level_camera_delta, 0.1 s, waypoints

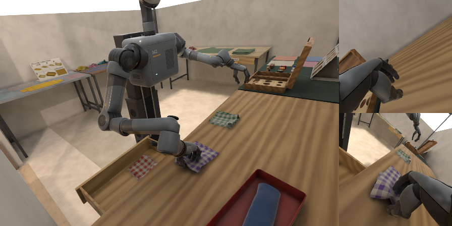R 21 552 563, 5 100 5, 65 -7 76, 43, tips 17 17 123, 26 76 124, 6 76 124, -15 77 121. L 464 416 1145, 18 98 -11, -87 21 44, 28, tips 17 -25 124, 26 -69 125, 6 -69 125, -15 -69 121. Base. Camera 1379, -5 47 88, 99 11 0

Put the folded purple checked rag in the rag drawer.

R500508501500500500501t500500500i500499500m500499500r500500500 L500500499500500500501t500500500i500500500m500500500r500500500
